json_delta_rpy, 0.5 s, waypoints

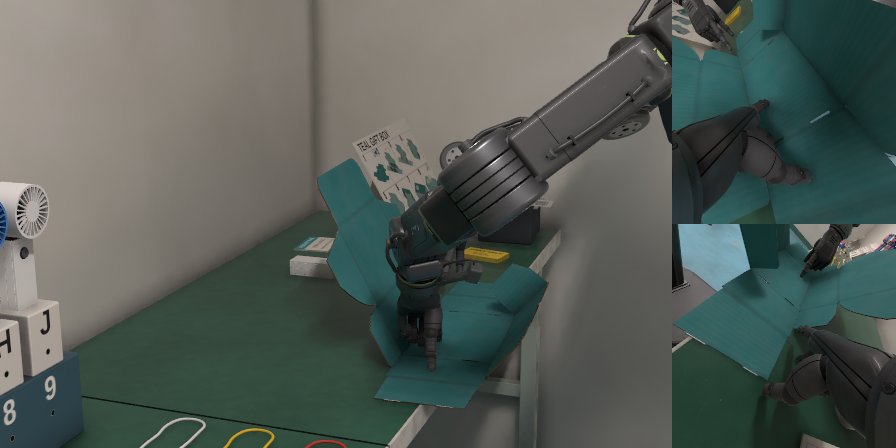R 495 -275 816, -1 -13 -99, 5 99 -13, 44, tips 19 18 105, 22 121 81, 4 30 61, -8 28 56, -17 28 52. L 421 118 804, -6 25 -97, -23 94 26, 58, tips 19 -7 106, 24 -124 76, 4 -30 61, -7 -28 56, -16 -28 53. Base. Camera -2 1522 1369, 36 -90 -24, -93 -37 -1

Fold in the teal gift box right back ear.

{"right": {"position": {"x": -24.1, "y": 33.5, "z": 10.0}, "rotation": {"roll": -0.6, "pitch": -0.3, "yaw": 0.1}, "grip": 0.56, "thumb": {"thumb_x": 0.1, "thumb_y": 0.3, "thumb_z": 0.0}, "index": {"index_x": -0.1, "index_y": 0.1, "index_z": -0.1}, "middle": {"middle_x": 0.0, "middle_y": 0.1, "middle_z": 0.0}, "ring": {"ring_x": -0.5, "ring_y": -0.7, "ring_z": 0.7}, "little": {"little_x": 0.8, "little_y": -0.1, "little_z": 0.3}}, "left": {"position": {"x": -1.9, "y": 4.0, "z": -5.9}, "rotation": {"roll": 1.5, "pitch": 0.4, "yaw": -0.1}, "grip": 0.52, "thumb": {"thumb_x": 0.7, "thumb_y": 0.5, "thumb_z": -0.5}, "index": {"index_x": -0.7, "index_y": 10.9, "index_z": 12.2}, "middle": {"middle_x": 0.0, "middle_y": 0.0, "middle_z": -0.1}, "ring": {"ring_x": -0.1, "ring_y": 0.0, "ring_z": 0.2}, "little": {"little_x": 0.8, "little_y": 0.1, "little_z": 0.4}}, "base": {"forward": 0.0, "left": -0.1, "turn_left": 0.0}}
